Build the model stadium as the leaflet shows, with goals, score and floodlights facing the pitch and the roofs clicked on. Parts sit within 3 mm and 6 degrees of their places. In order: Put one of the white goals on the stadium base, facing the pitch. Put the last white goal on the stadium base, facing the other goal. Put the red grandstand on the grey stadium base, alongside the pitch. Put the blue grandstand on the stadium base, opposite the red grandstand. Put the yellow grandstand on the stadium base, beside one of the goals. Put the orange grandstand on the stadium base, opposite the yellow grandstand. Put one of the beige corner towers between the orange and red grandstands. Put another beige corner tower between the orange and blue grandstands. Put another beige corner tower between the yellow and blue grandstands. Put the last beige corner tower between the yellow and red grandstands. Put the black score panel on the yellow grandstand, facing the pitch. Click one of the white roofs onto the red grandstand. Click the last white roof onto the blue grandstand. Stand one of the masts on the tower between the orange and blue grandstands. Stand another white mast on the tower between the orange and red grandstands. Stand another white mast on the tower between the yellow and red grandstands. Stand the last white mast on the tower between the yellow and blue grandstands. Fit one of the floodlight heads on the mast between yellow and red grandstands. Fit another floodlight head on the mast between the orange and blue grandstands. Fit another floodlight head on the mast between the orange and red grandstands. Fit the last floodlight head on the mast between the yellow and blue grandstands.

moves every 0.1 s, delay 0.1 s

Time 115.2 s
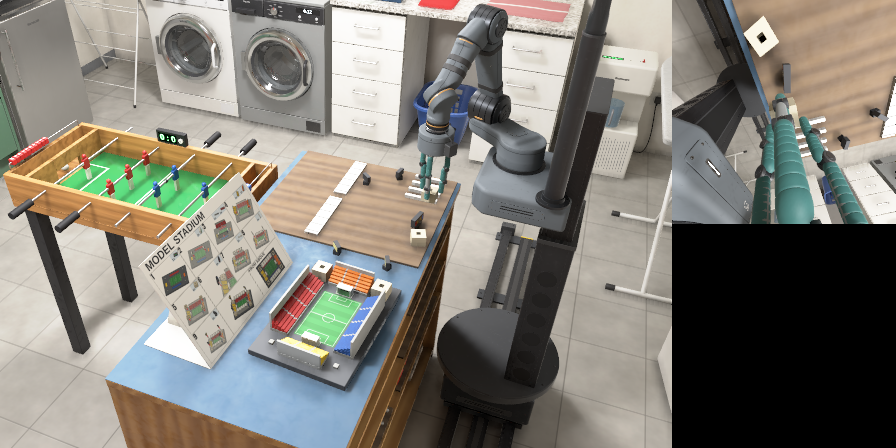C536 R568761650499600499401499488049e600648681

B499537500
B499546500
B499553500
B498560500
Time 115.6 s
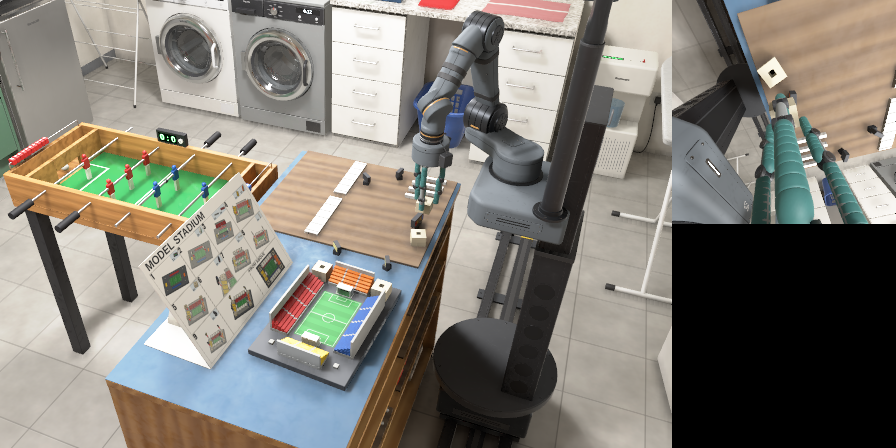C536 R562761634499600499401499488049e595648668

B498564500
B498567500
B498567500
B498566500
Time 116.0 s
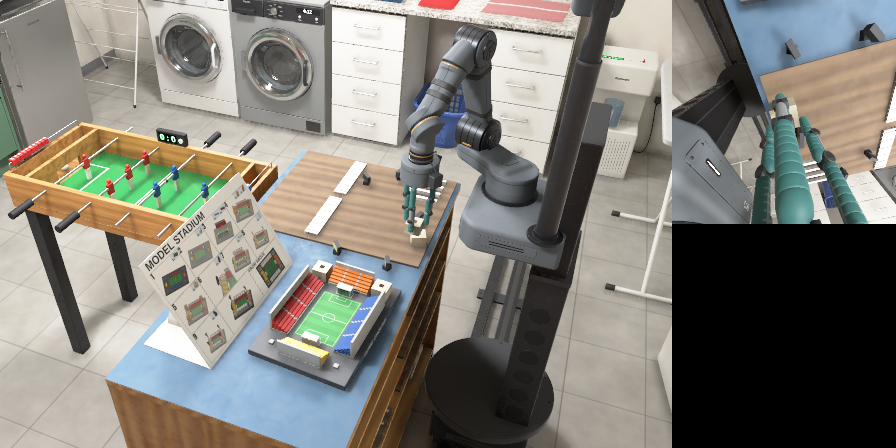C536 R552761608500600500401499488049e585648642

B498563500
B499558500
B499552500
B498544500
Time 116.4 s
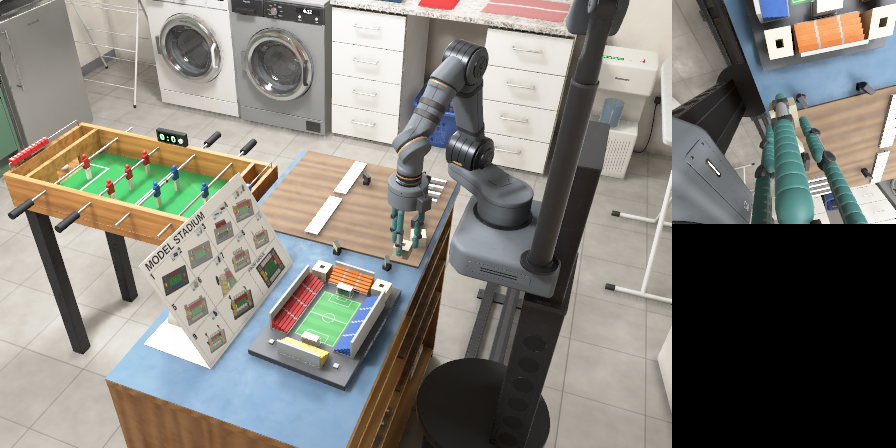C536 R541761583500600500401500488049e575648617

B499535500
B500524500
R500500502499500500500 B499513500
hold
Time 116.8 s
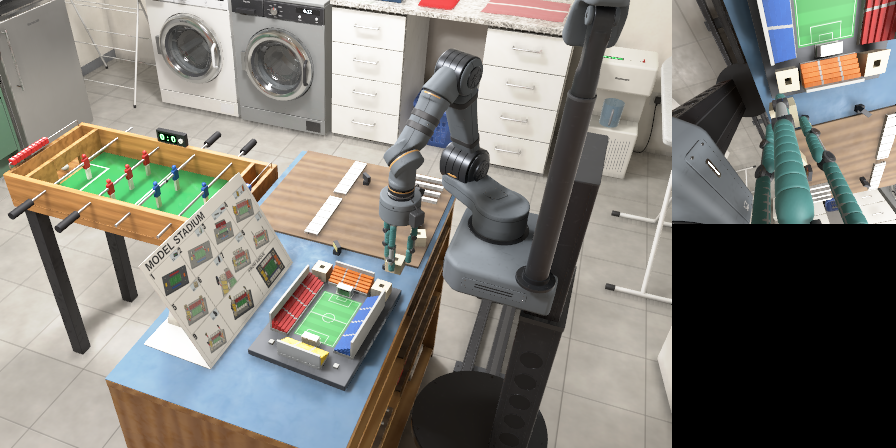C536 R537761571500600500401500488049e569648602

hold
hold
hold
hold
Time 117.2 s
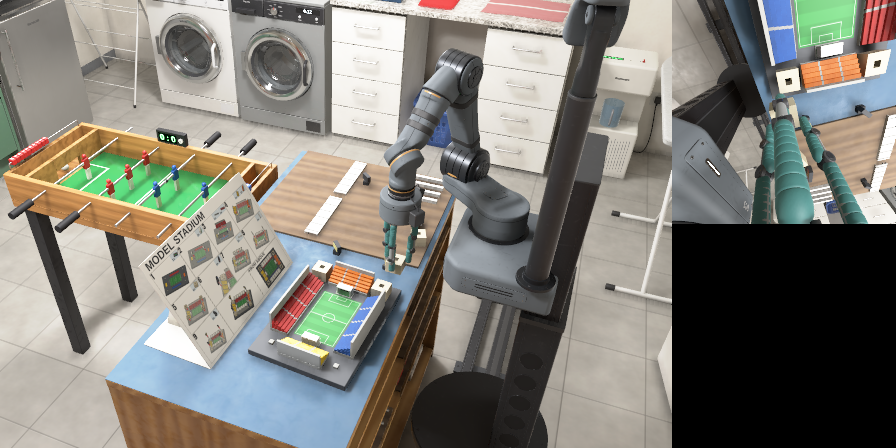C536 R537761571500600499401499488049e569648602

hold
hold
R495500493
R490499484
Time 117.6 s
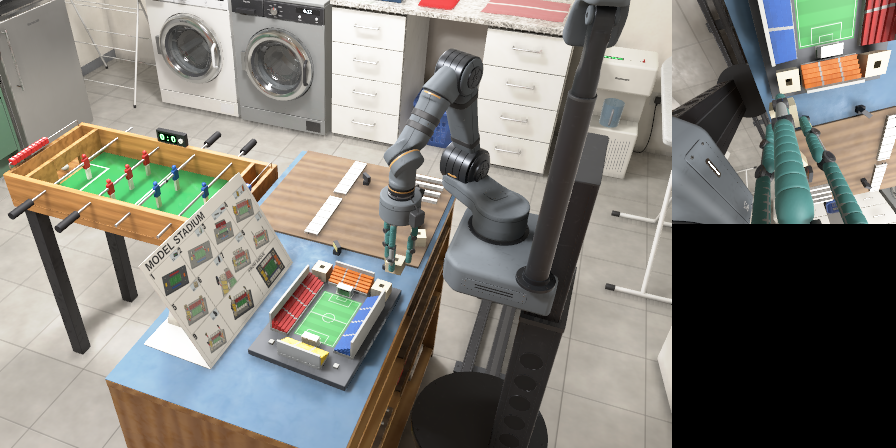C536 R537761570500600499401499488049e569648602

R482498472
R475497462500501500500
R471497456
R470497454
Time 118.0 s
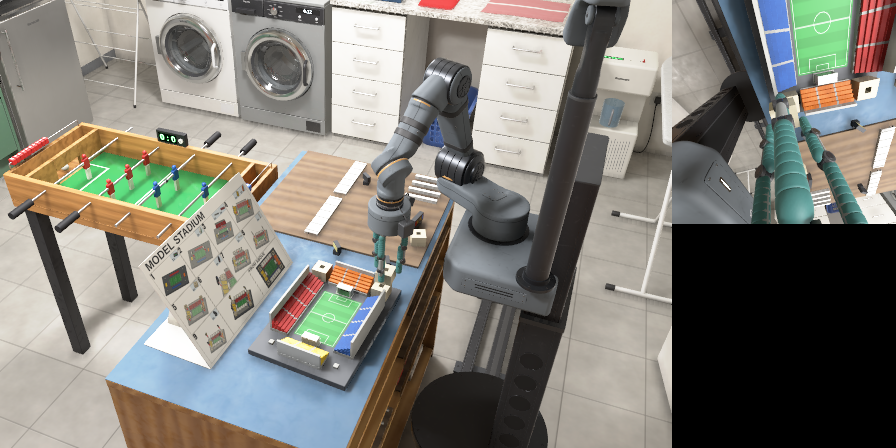C536 R528760557500600499401500489049e561650594

R470497452500500501500
R470496452
R471496451500501501500
R472496451
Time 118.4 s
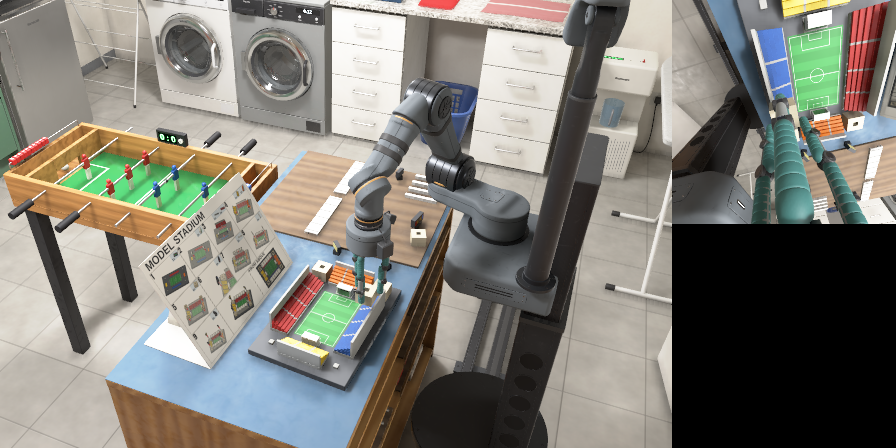C536 R515758537501600500401501490049e549655578

R473496450499501502500
R475496450499501502500
R478498452
R480502456500501501500
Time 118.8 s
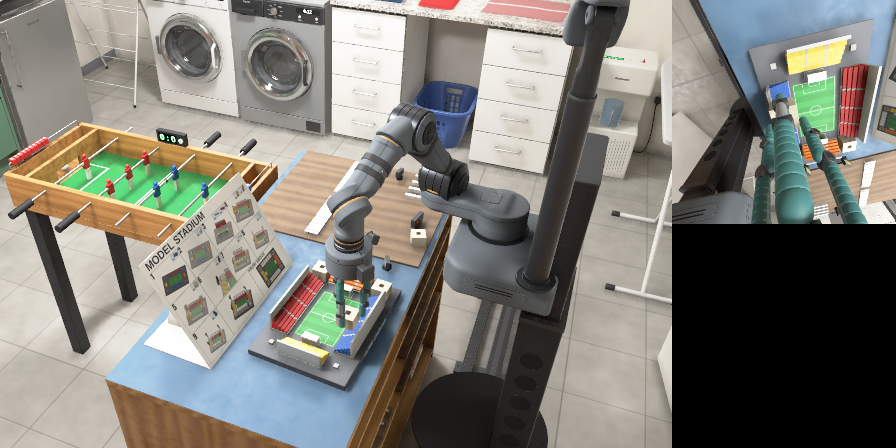C536 R504757515500600500400500492049e538662561

R485512467
R491523479
R496530491e494518491
R499531498e497516498
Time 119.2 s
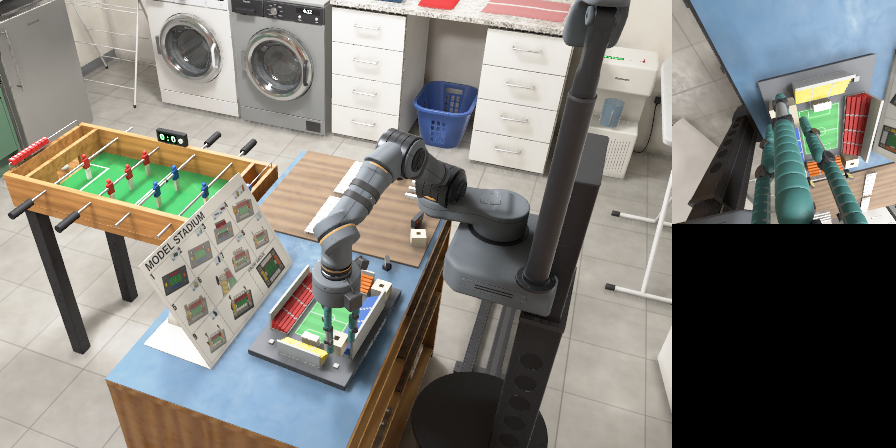C536 R498762503500600501400500492049e532670547

R500524501
R500514501
R501505500
hold
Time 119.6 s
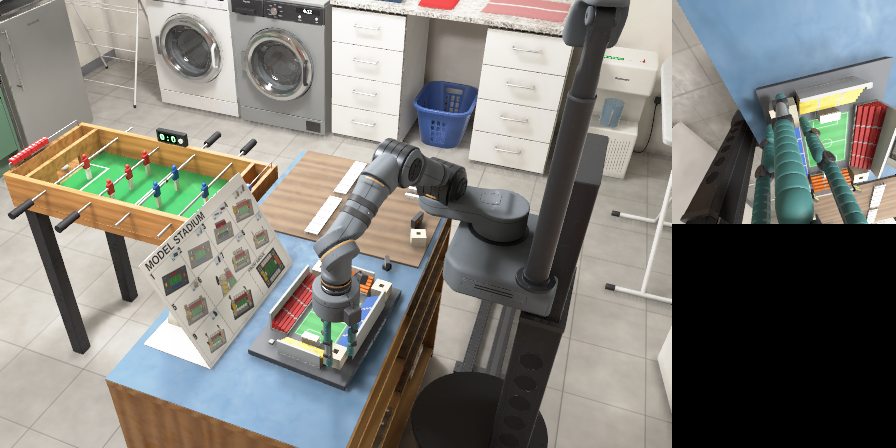C536 R498772503499600500400499493049e530675546

R500500501
hold
hold
hold
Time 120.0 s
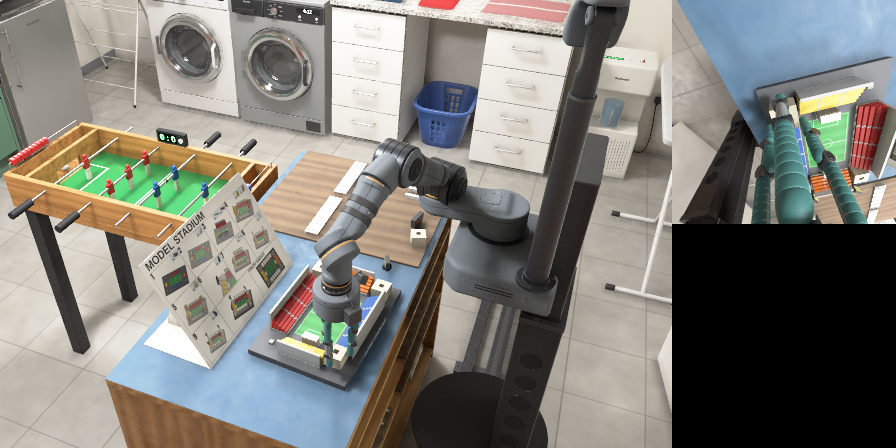C536 R498772503499600500400499492049e531675546

hold
R500501500
R500503500
R500504500500501500500
R501505500
R500505499
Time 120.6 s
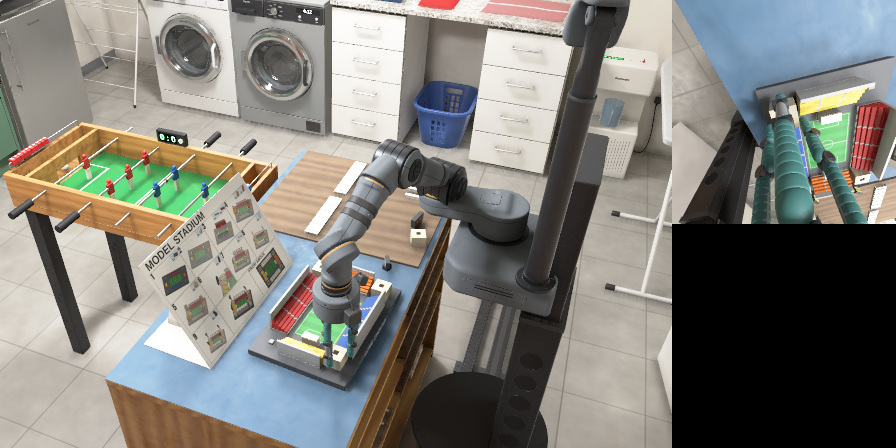C536 R498773503499600500400499493049e530675546

R500506499
R500506500
R500506501
R500505500
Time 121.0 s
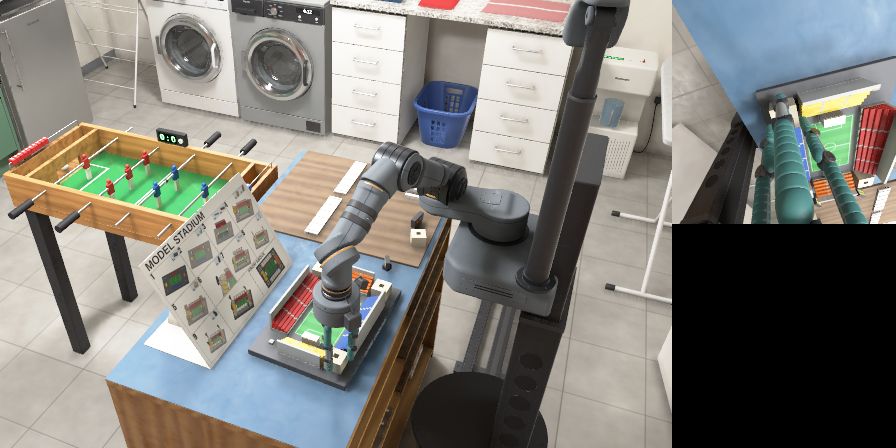C536 R498776503499600500400499493049e530677545

R500504500
R500503500
hold
hold
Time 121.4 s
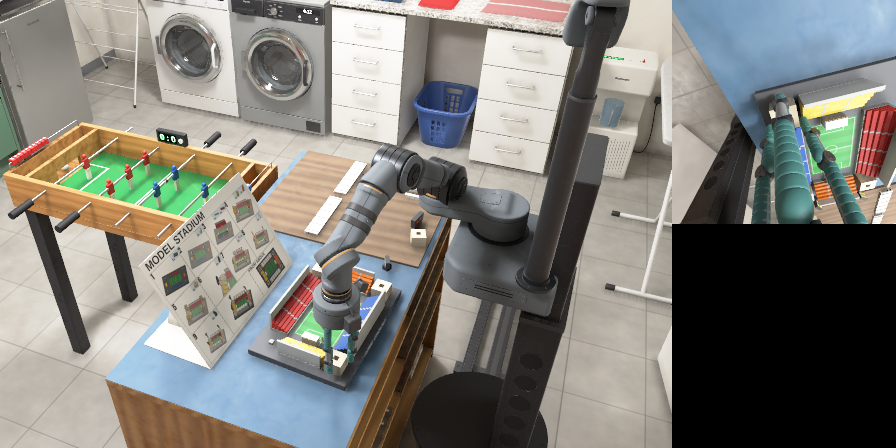C536 R498778503499600500400499493049e530677545

R500501500500500500515
R500501500500500500510
hold
hold
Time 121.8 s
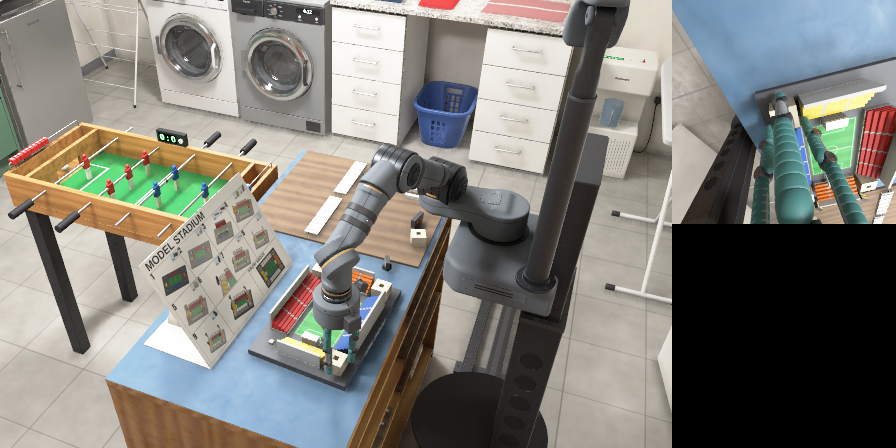C536 R498778503499600500400499493057e530678545

hold
hold
R500494500
R500486500
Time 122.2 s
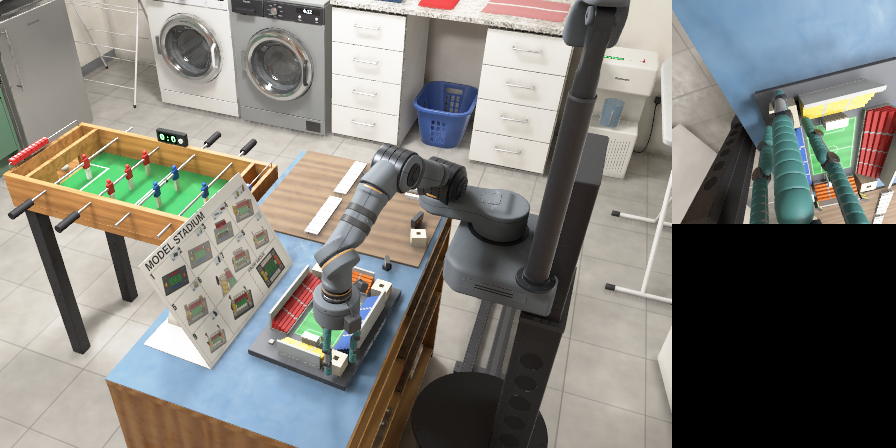C536 R498778503499600500400499493059e530678545

R501477501500502500500
R501472503500505500500
R503475509500512500500
R505481514500519500500
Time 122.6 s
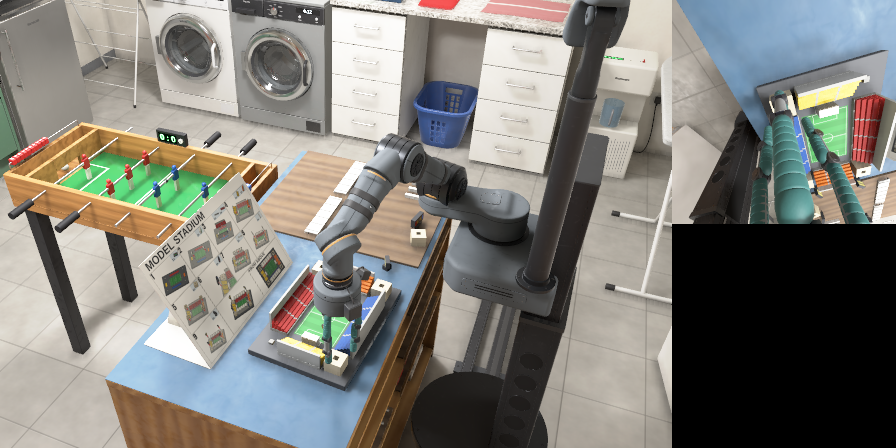C536 R498769503499600500400499497059e531673547

R508489520500527499500
R510495523501531499500
R511498527501533500500
R512499529500533500500
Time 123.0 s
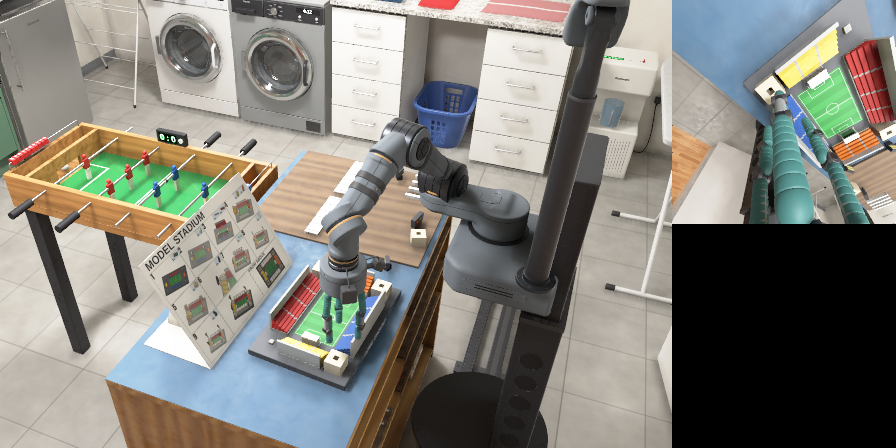C536 R502763512499600500408499539059e535667555

R514499532500533499500
R516500535500533499500
R518501538500533499500
R520501541500533499503e520492532
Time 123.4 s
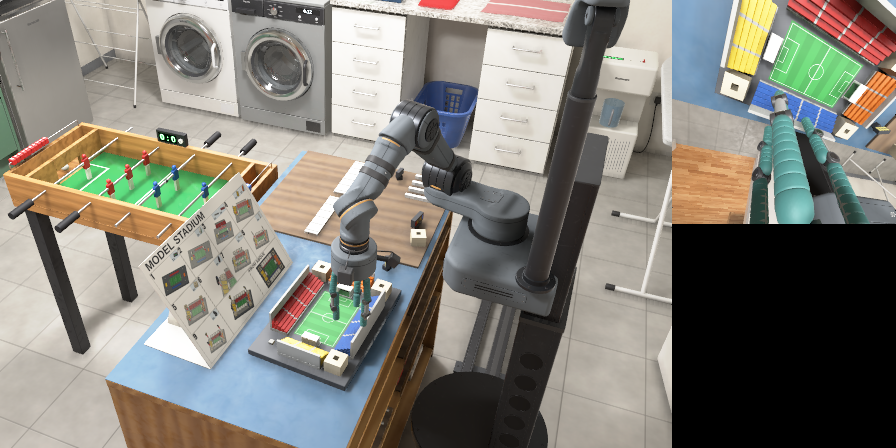C536 R508763527499600499438500578059e541662566

R521500544501532499500
R522501546501531499500
R523502546500529499500
R523502547500527500500
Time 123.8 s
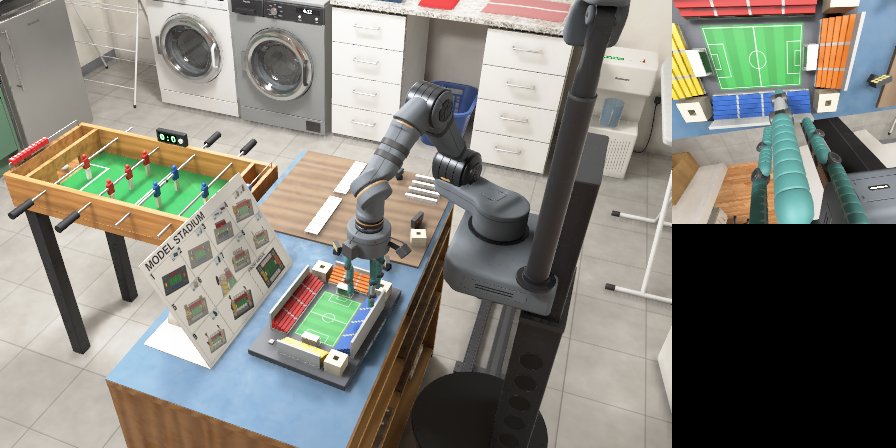C536 R518764546499600500480500598062e550658580

R524502548501526500500
R525502548501526499500
R524503547500525499500
R524503548500523499500
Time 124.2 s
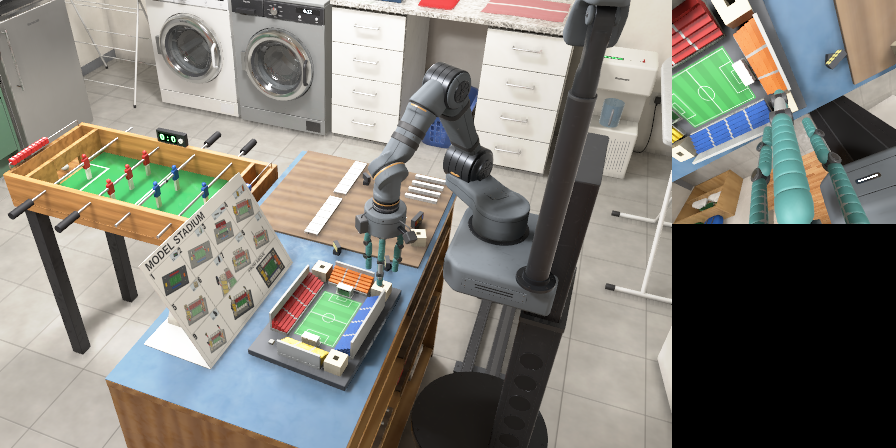C536 R528765566499600499520501598062e561653594

R525503548501522499500
R525503547501522499500
R525503547501521499500
R524503548500521499500
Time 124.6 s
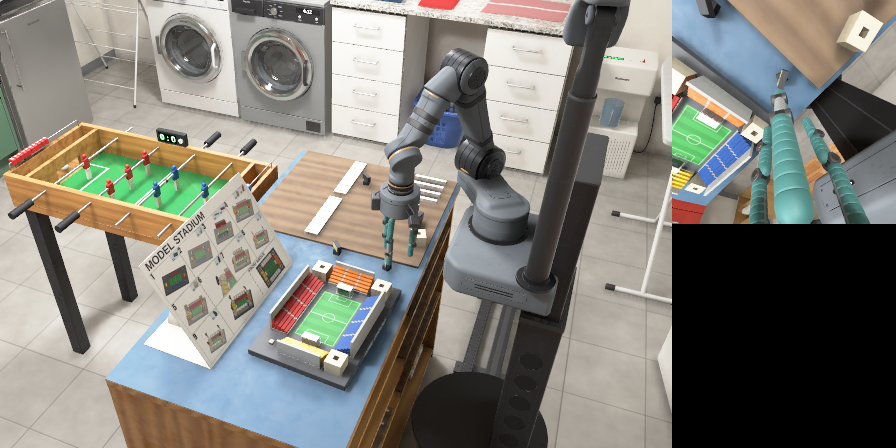C536 R539766587499600499551501586062e573649606

R525503548500521499500e529498520
R525504547501520499500e530501515
R525505546501519500500e528502512
R523506545501518500500e523502511
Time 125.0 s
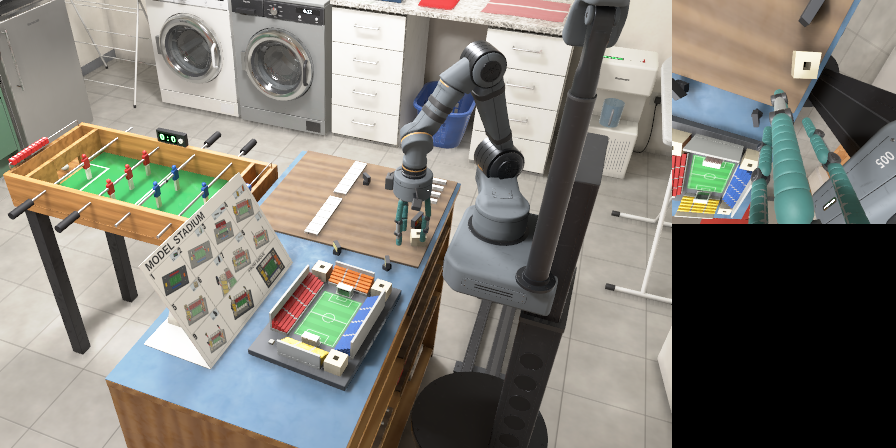C536 R550768607500600499575501567062e585648615

R520508538501516499500e516504509
R515509529501513499500e508504507
R508509517501507500500e502504504
R503507508501503500500
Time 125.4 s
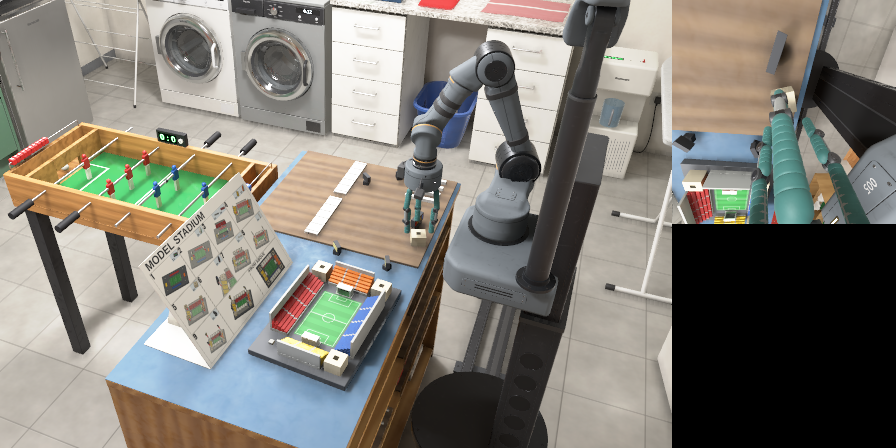C536 R558771622500600499587500549062e592650619

hold
hold
hold
hold
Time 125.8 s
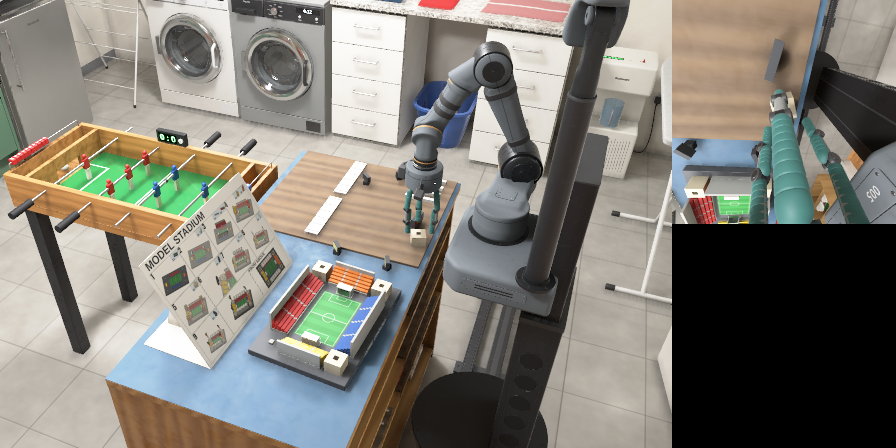C536 R559773623500600499588500548062e592651619

hold
R500504500
R500508500501500501500
R500513501
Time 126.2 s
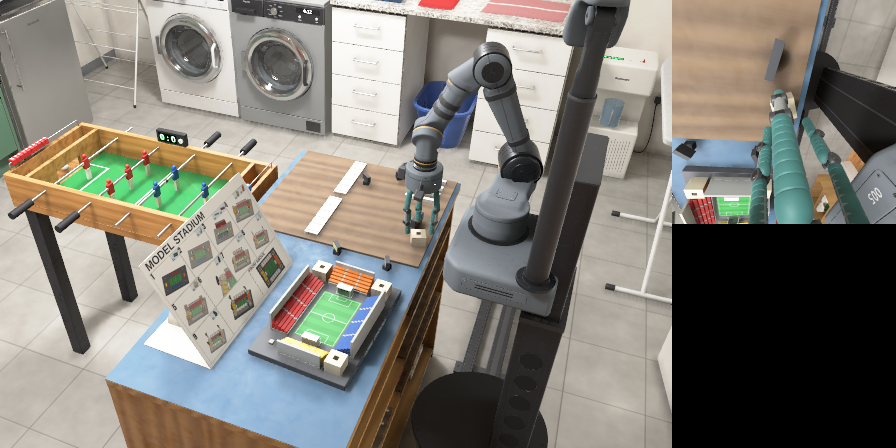C536 R558774623500600500588500548062e591651619

R501515501
R501513500
R500509500
R500504500
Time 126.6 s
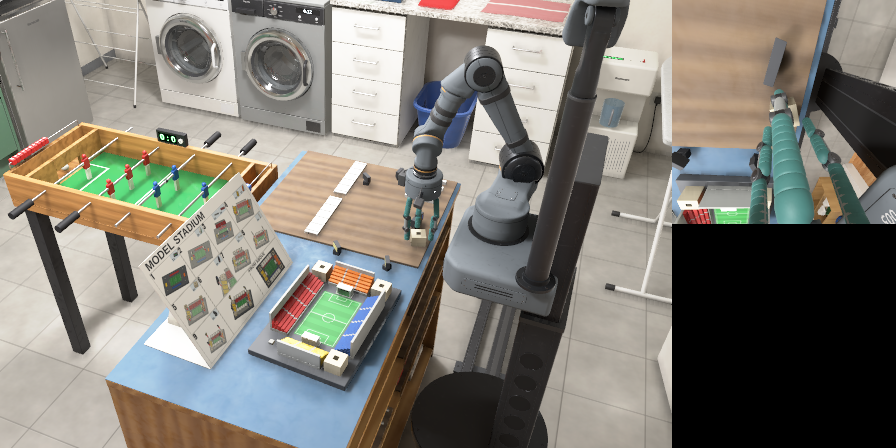C536 R559780623500600500588500548062e587653620

R500501500
hold
R500500500500500500480
hold
hold
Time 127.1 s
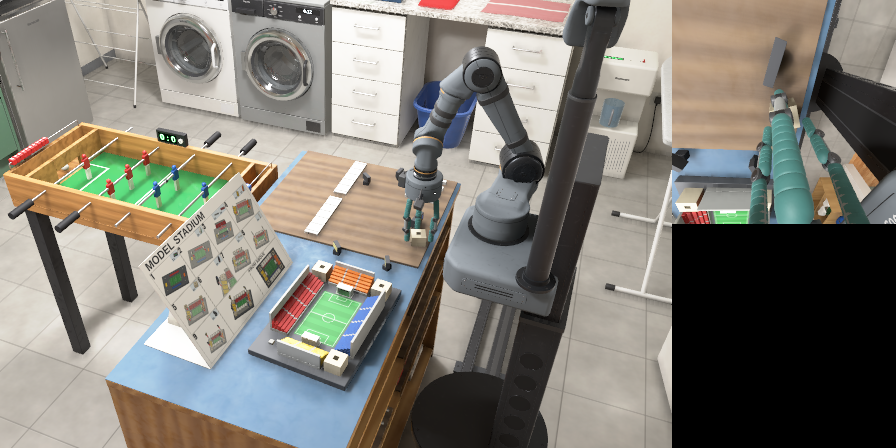C536 R559780623499600500588500548062e586654620

hold
hold
hold
hold
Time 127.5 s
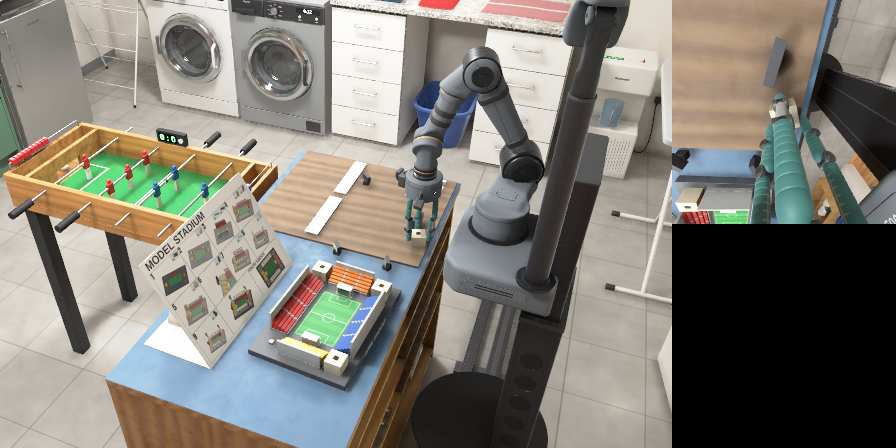C536 R559780623499600500588500548049e586654620

R500500500500500500490
hold
hold
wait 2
R499495499
